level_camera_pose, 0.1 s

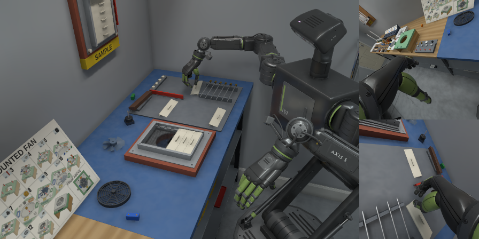R 43 858 1598, 16 99 4, -93 17 -31, 14, tips 15 32 124, 24 61 125, 6 61 125, -10 40 66, -21 39 60. L 191 710 668, 0 100 0, 91 0 41, 96, tips 15 12 123, 21 -106 124, 4 -106 125, -13 -107 122, -28 -104 102. Base. Camera 1744, -2 56 83, 100 3 0
R511714650516599504407517469014t500500500i500500500m500500500r500500500l500500500 L548678417500600500591500541096t500500500i500500500m500500500r500500500l500500500 B500500500

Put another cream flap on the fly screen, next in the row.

R513715661519598501402519493013m500500499r500500499
